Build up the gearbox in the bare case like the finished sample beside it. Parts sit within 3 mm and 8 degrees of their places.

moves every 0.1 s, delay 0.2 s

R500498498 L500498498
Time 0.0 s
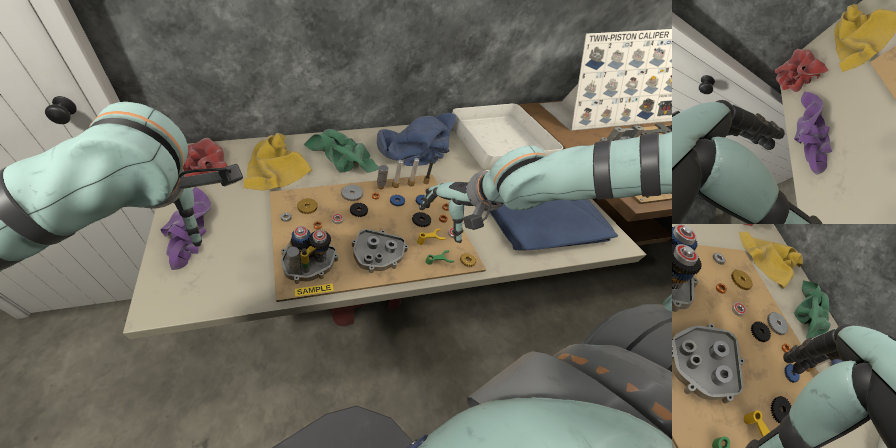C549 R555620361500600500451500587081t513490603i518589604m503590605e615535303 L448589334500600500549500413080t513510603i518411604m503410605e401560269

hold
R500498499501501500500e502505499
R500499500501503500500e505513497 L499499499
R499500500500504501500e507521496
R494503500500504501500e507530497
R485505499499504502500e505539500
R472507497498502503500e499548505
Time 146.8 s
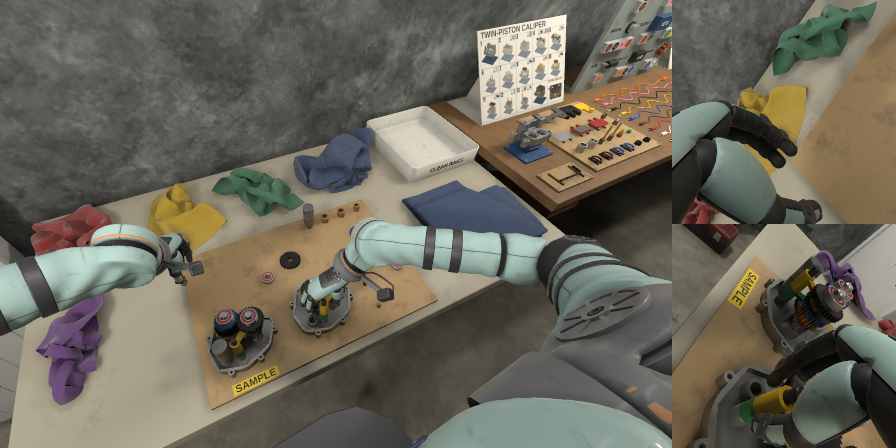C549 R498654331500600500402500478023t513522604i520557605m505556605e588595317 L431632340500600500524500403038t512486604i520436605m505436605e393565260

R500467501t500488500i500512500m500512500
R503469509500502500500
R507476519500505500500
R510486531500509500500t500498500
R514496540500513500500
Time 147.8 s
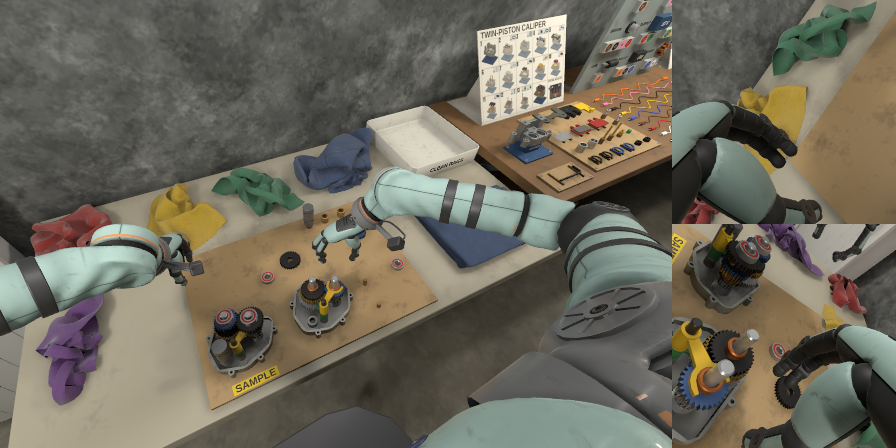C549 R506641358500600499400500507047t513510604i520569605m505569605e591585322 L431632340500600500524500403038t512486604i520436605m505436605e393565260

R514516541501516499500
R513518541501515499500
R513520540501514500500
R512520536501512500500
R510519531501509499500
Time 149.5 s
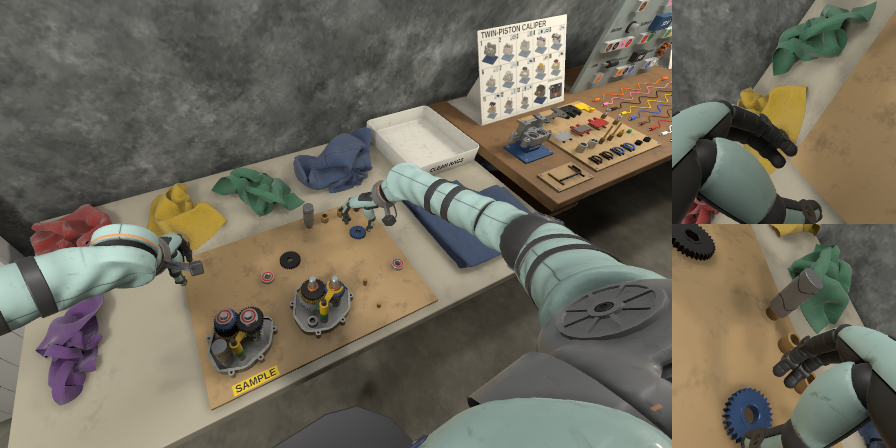C549 R518659394500600500412500548047t513510604i520569605m505569605e576593325 L431632339500600500524500403038t512486604i520436605m505436605e393565260

hold
R500502499
R501506499t500504500i500497500m500497500
R501511499t500506500i500495500m500495500
R501514499i500495500m500495500
R500512498t500505500i500495500m500495500
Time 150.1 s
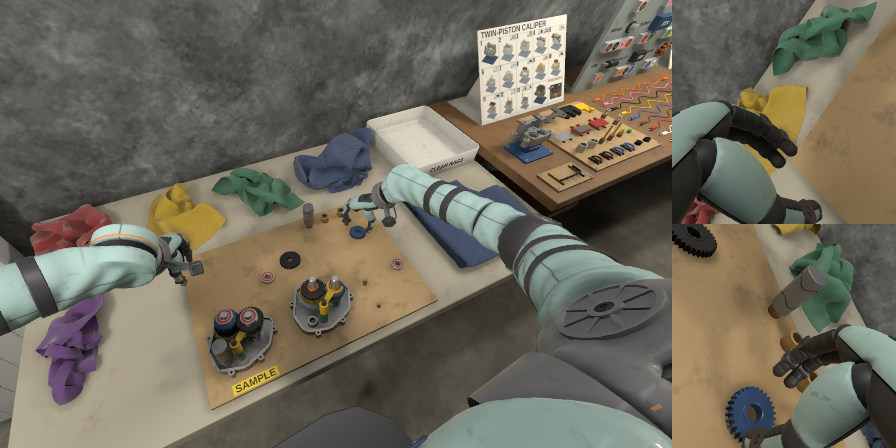C549 R518662394500600500412500548044t513511604i520568605m505568605e574594325 L431632339500600500524500403038t512486604i520436605m505436605e393565260

R500507498t500504500i500495500m500495500
R500503499t500499500i500495500m500499500
Rt500503500i500499500
Rt500509499i500498500m500497499
Rt501515497i499497499m500495498
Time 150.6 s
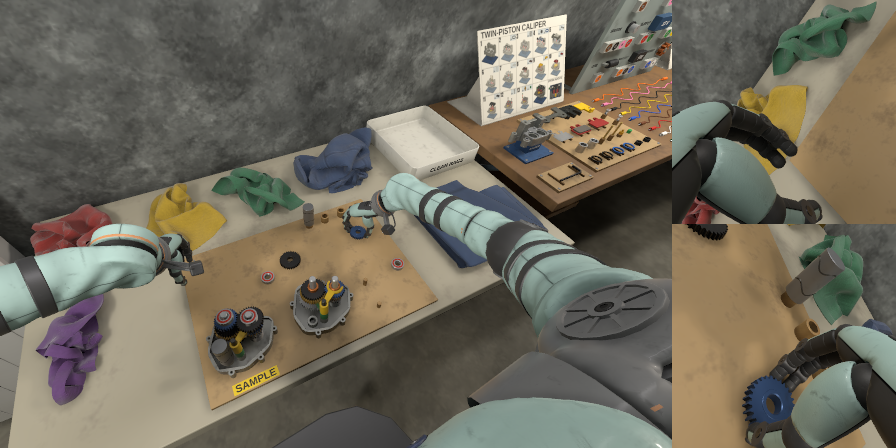C549 R519667394500600500412500548037t513513605i520561605m505563605e571596325 L431632340500600500524500403038t512486604i520436605m505436605e393565260

Ri499496499
Ri499494499m500493499
R499498498m500492499
R499492498t501512498
R499485497
R494478488500504500500
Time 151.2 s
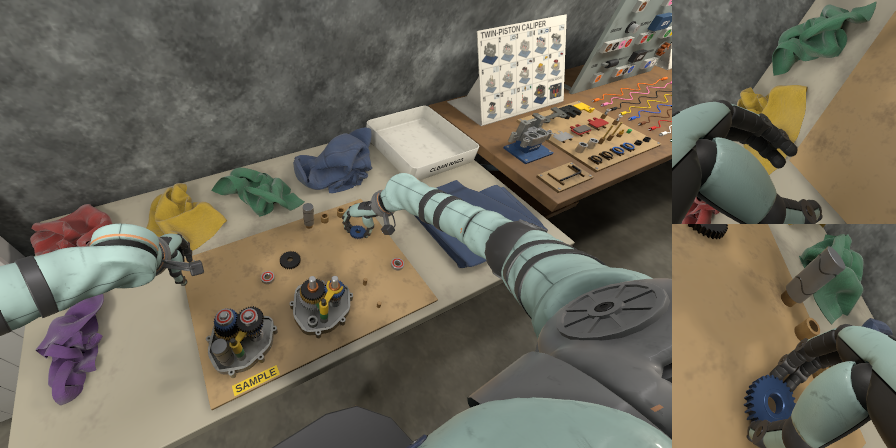C549 R518667394500600500412500548034t513516604i520562605m506563605e572596325 L431632339500600500524500403038t512486604i520436605m505436605e393565260

R488472478500508500500
R483470468500512500500
R479470463500516500500
R479473463499518500500
R480476465499518500500
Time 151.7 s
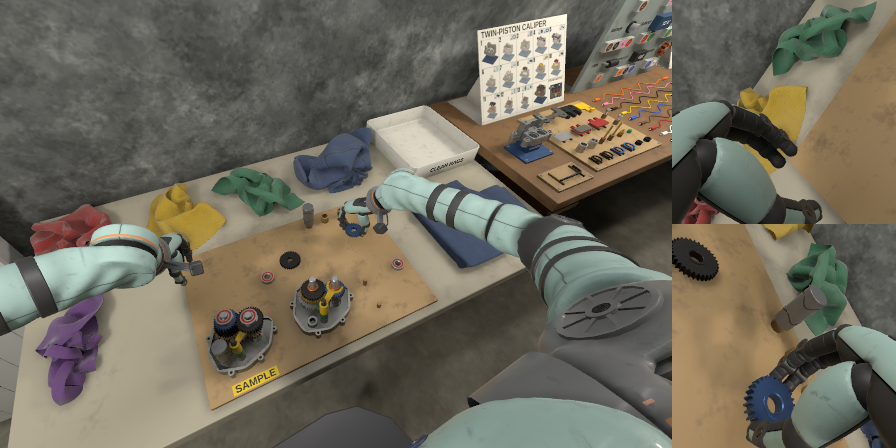C549 R513654383501600500420500560034t513515604i520562605m506563606e585591322 L431632339500600500524500403038t512486604i520436605m505436605e392565260

R481477467500518500500e497515490
R482478468500519501500e492518491
R481479466499519501500
R480480465499518500500
R480481464500517500500
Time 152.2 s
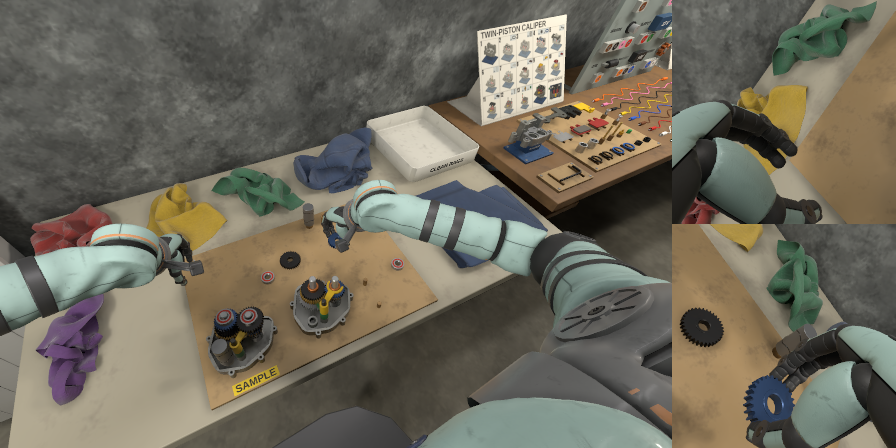C549 R502642365500600500446500584034t513515604i520562605m506563606e583598317 L431632339500600500524500403038t512486604i520436605m505436605e393565260

R480484464500515500500
R485491473499511500500
R491498484499506499500
R495501491
hold
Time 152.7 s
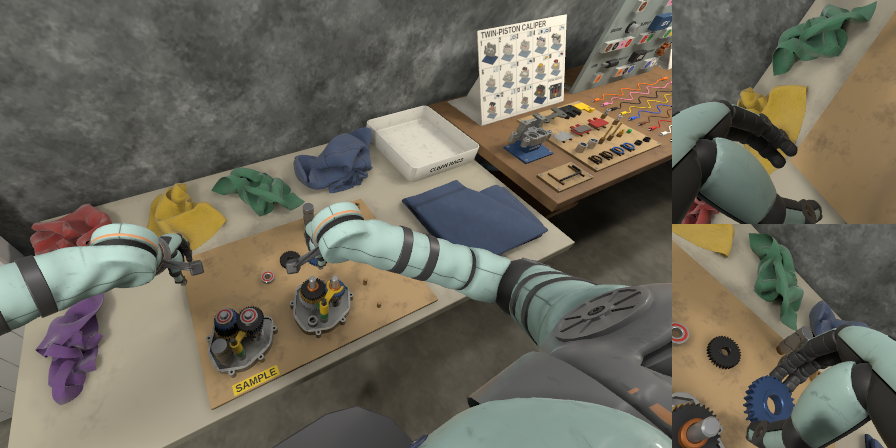C549 R493634349500600500471500596034t513515604i520562605m506563606e572608314 L431632340500600500524500403038t512486604i520436605m505436605e393565260

R500499498500500500500
hold
hold
R498500494
R497502490
